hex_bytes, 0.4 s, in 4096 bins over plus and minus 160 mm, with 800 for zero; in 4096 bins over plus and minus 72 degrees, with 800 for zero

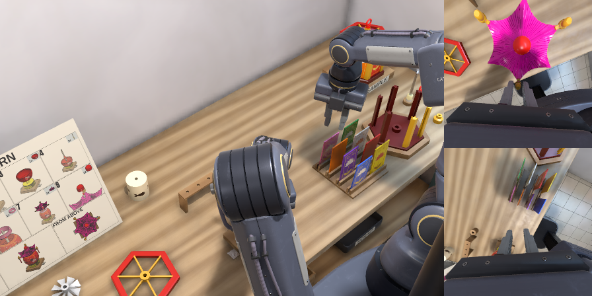R 262 909 957, 0 100 2, 92 1 -40, 24. L 84 985 714, -1 100 1, 98 0 18, 19. Base. Camera 1160, -1 72 69, 100 1 0

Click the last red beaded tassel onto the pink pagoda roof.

800800800800800800C8D8077FD764800800800C87800800800
